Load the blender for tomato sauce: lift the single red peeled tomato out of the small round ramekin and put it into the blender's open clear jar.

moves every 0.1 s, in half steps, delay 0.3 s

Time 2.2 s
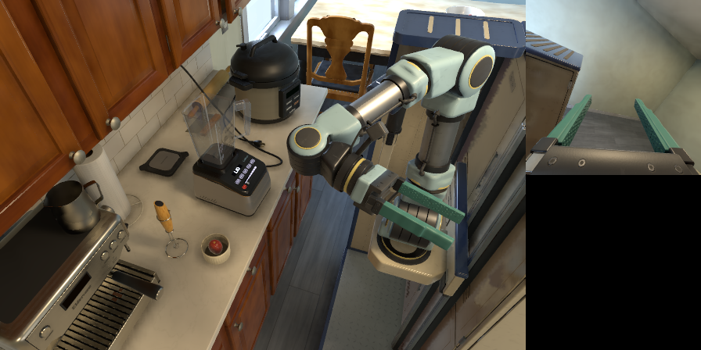C545 R558610325577507437443464426080e586593413

hold
R498504504
R493512507502502499500
R483524514502506496500
R472538523502512496500
R462552533506520494500
R447562540509526489500
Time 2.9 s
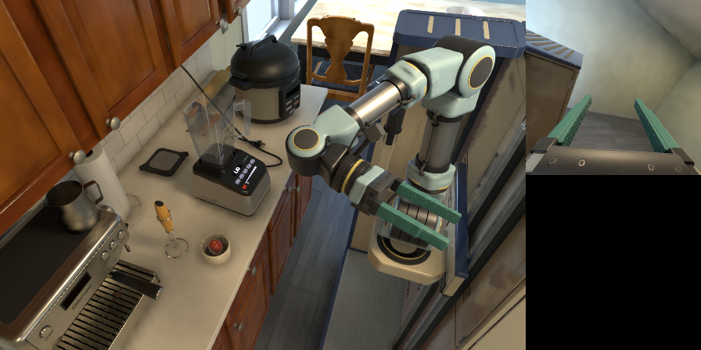C545 R556613327576506435441465427080e586593412

R439564543510530486500
R440562540513532487500
R440560540514534486500
R440558540514534486500
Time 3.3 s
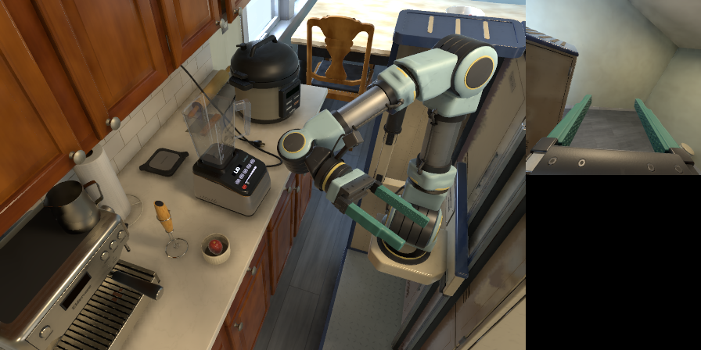C545 R546626335563505422426474438080e587593412

R440556540514532486500
R438556541514532486500
R437558539515530483500
R438558541517530482493
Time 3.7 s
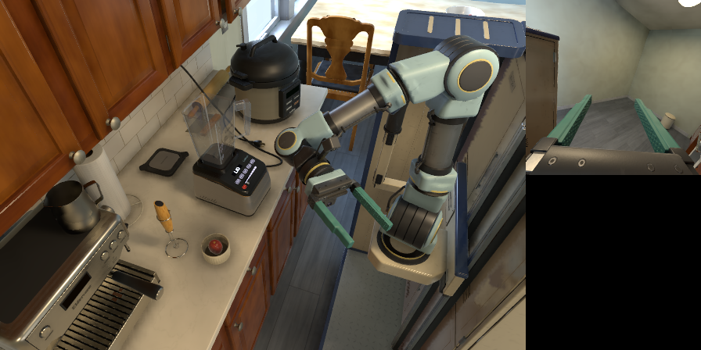C545 R532639344542508410410489457080e586592409

R438560541517528479500
R435560543518526476487
R435562543517522475500
R436562545516522473490
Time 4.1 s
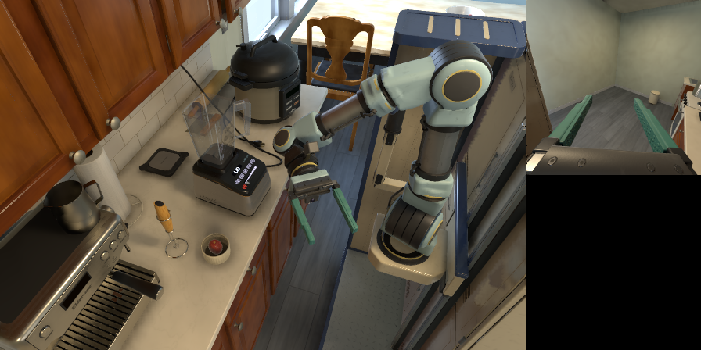C545 R519652354522514403402506479073e577592399

R437560542513522472500e410522462
R437560542511522473490e422522494
R441558542511524473500e438520512
R443554538509528474497e451516513
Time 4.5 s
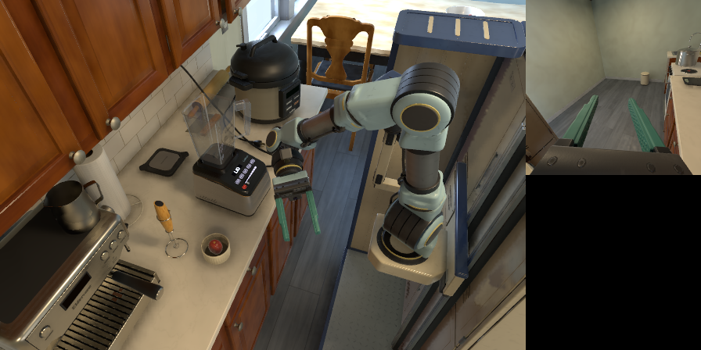C545 R505665363509522403404528497055e557595385

R448548534509530477500e461514507
R452546532508532480500
R456542527509534484500
R460538527513536487500
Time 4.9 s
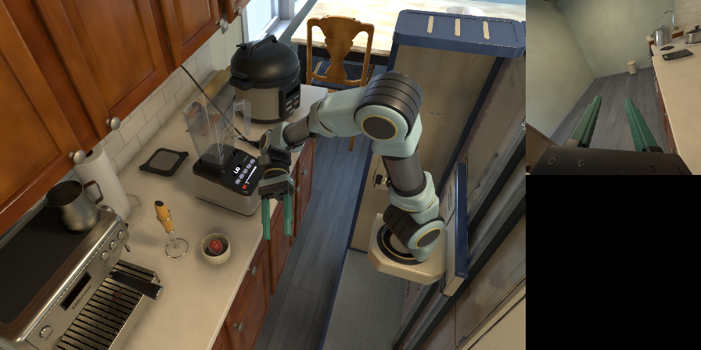C545 R492678372494528404413545518043e545599387

R463536524514536488500
R467532522513534491500
R468530521513534491500
R471528522516536492500
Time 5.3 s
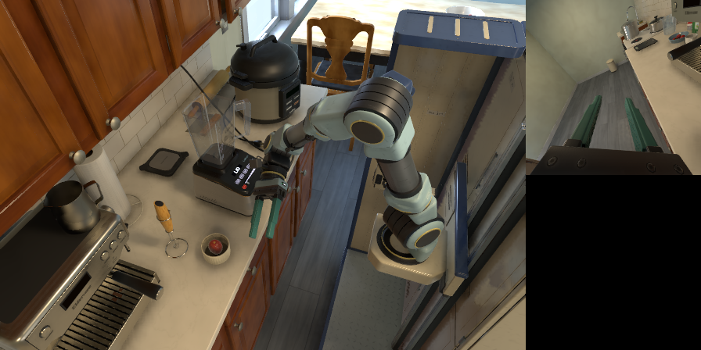C545 R483687378474537411426552544043e543600386

R474528522516536492500e537486490
R476528521516534492500
R474528519519532492500
R477526520519534492500
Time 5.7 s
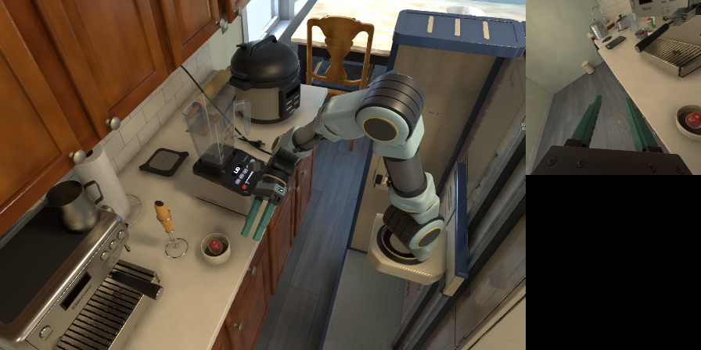C545 R476693383455549425445550567043e549598384

R477526520519534492500
R480526521519534492500
R480524521521532491500
R481524522521534491500
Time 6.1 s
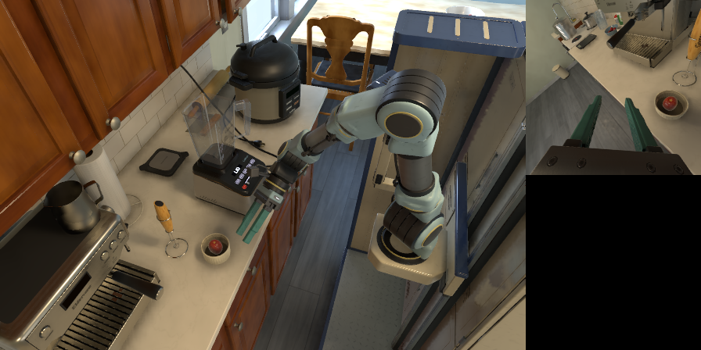C545 R471700387442561446466542584043e558595384

R480526521521534491500
R482526519521532491500
R483524521521532491500e495506467
R483526521519532489500e487510456
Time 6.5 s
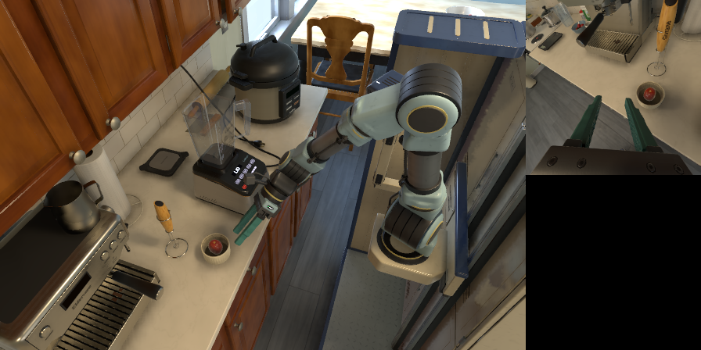C545 R467705391436571471491530595043e564594384

R483528521519532489500e478514450
R484528523518532488500e472516454
R486528519516530487500e467516457
R485528517514528488500e462526439
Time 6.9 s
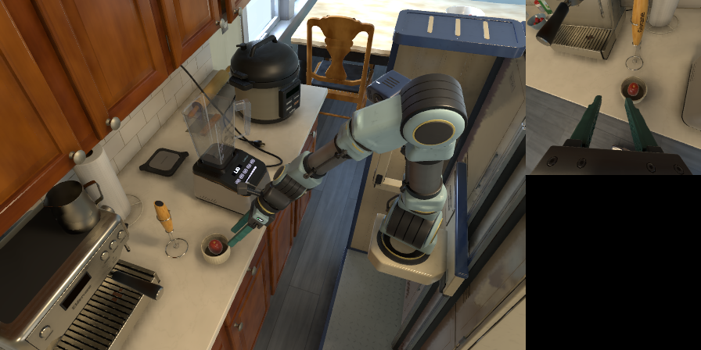C545 R463711396438578498516516597043e561596375

R484528516513526491500e457540411
R481532515510520493500e454544420
R482534512504512495500e452536457
R485530510501506497500e462518497
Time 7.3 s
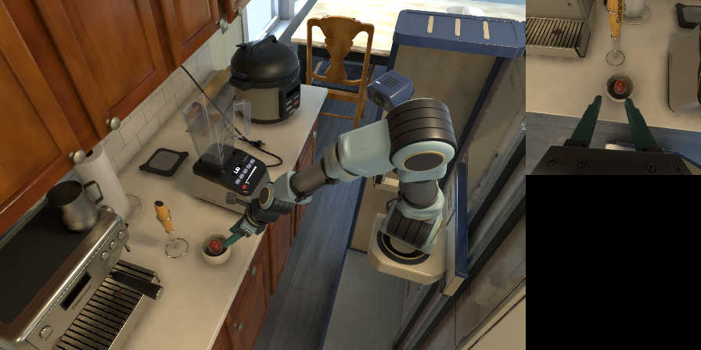C545 R460718400446582519537503593043e553602361

R490520507e476504518
Re491498516
hold
hold
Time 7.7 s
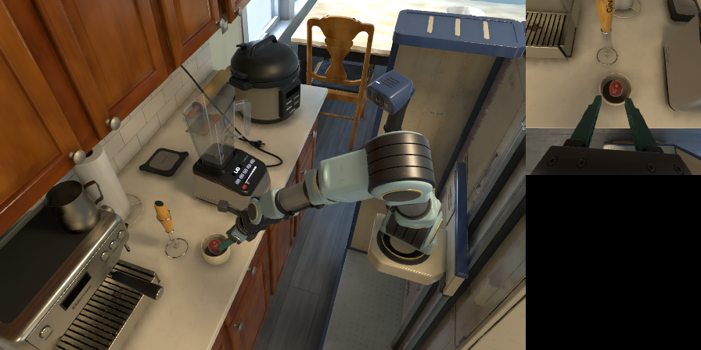C545 R456724402450583524542500591043e545606358

hold
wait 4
R501502504
R497506507e491498518
R496510508e487500516
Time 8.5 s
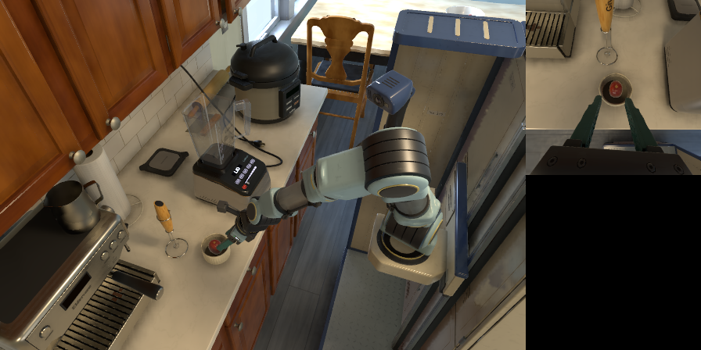C545 R456724402450583524542500591043e544606358

R493512507e485504510
R494512509e483508497
R494514506e482514483
R491516508e478524471
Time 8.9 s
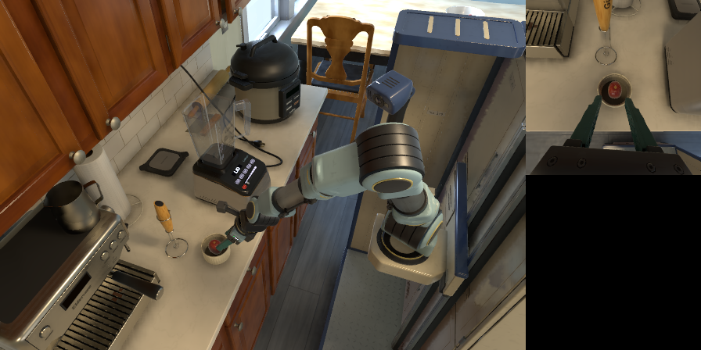C545 R455727403450583524542500591043e542606361

R487520509501500502500e473532463
R482528509
R481530511
R481530511
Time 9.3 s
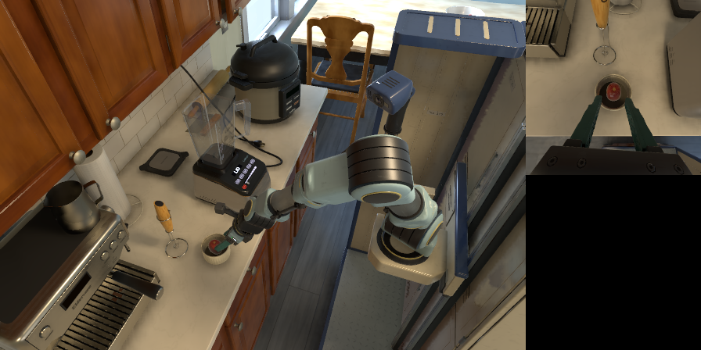C545 R453731405449583524542500591043e537611356

R483528511
R485526510
R486522507
R489516505
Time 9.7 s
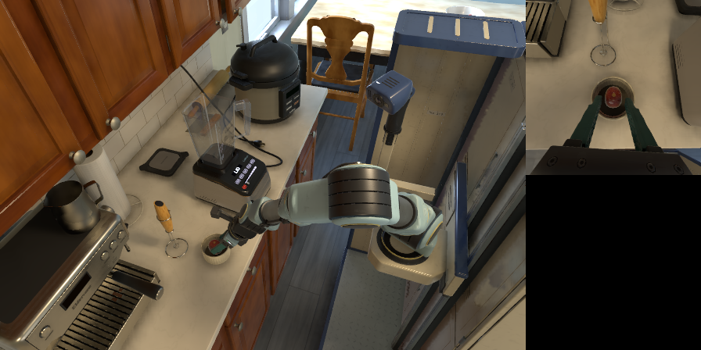C545 R449738407449583524542500591043e529620350

R492512503
R497506502
hold
hold
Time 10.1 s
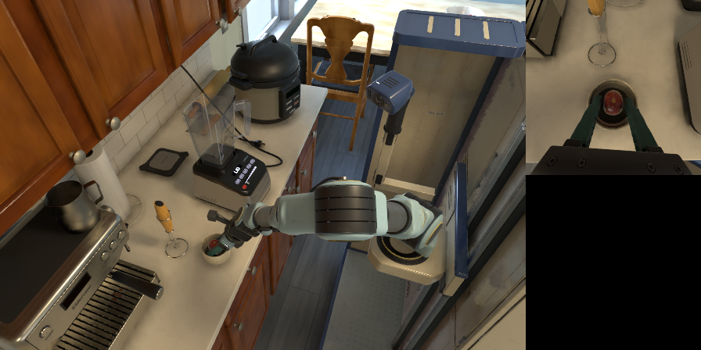C545 R446742408449583524542500591043e524625348

R501498502498500501497
R501498502498500501496
R500498500500500500500
R500498500500500500497
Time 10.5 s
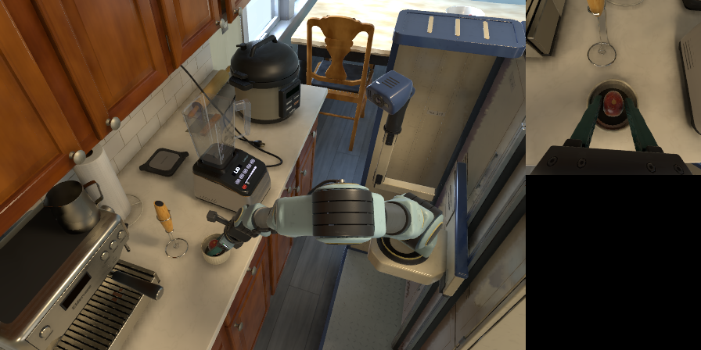C545 R446742408449583524542500591040e524625347

hold
R503500501500500500497
hold
hold
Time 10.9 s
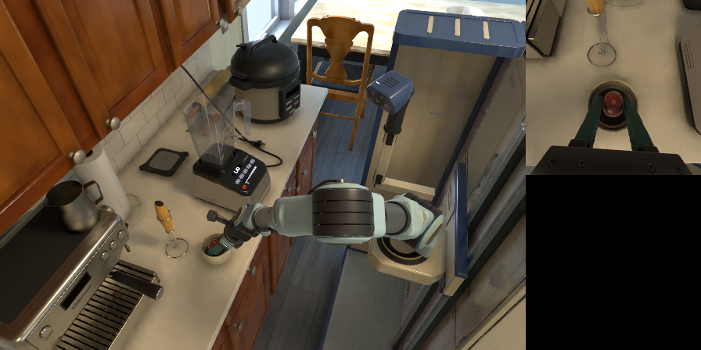C545 R446742408449583524542500591036e524625348

R500498500
hold
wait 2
R501490502
R501478502
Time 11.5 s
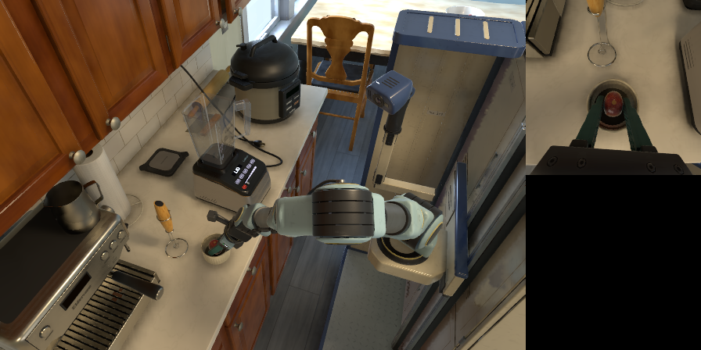C545 R446742408449583524542500591034e524625348

R501464502
R501452502
R501440502e542440559
R501432504e544454533
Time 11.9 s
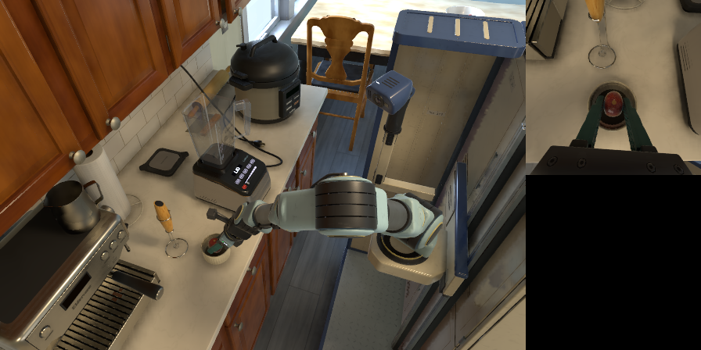C545 R446738408449583524542500591034e526621351

R498418508e545476489
R501408512e546492457
R503400515501500497500e545498456
R503396519e538496467
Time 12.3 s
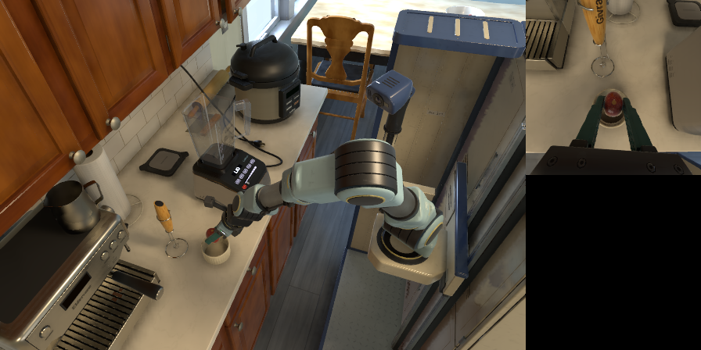C545 R446723409449583523542501591034e536611357

R502396525499502498500e533494481
R501400526
R501400531
R501400533501500497500
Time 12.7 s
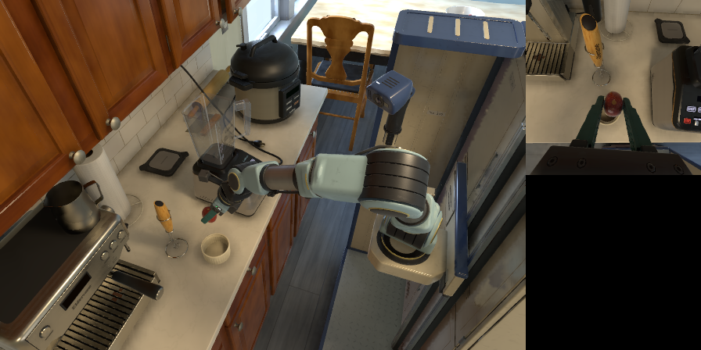C545 R446700413450583523542500591034e545610350

R499402539
R500404543
R500406550499500498500
R499408553
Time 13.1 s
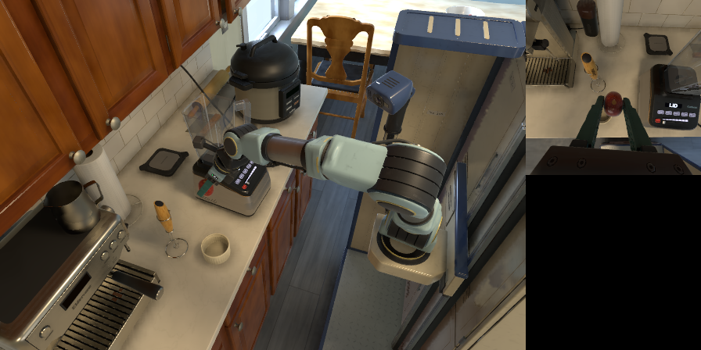C545 R446679420451584523543500590034e548608352

R500412562499502498500
R501418567
R499426575
R499434582
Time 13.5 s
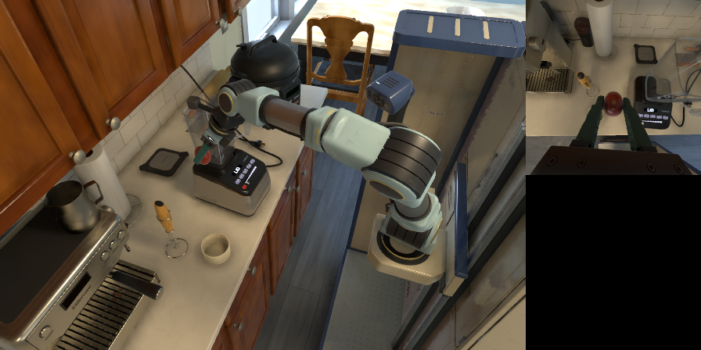C545 R446659431452585523543500590034e546605360

R500446591500500500500
R499458597
R500474598499500498500
R499490597
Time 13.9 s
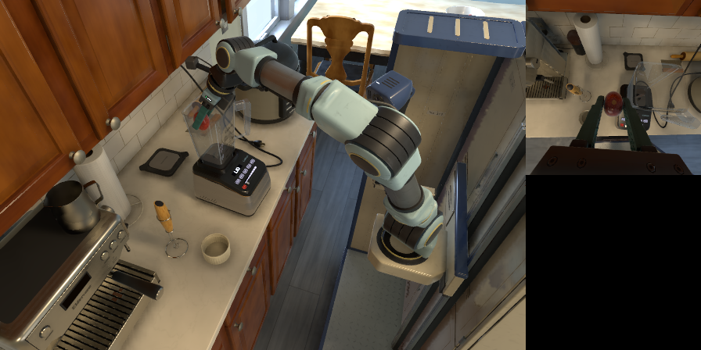C545 R445645449453585523543500590034e540604373

R499502585
R500508569
R501510548
R501508531
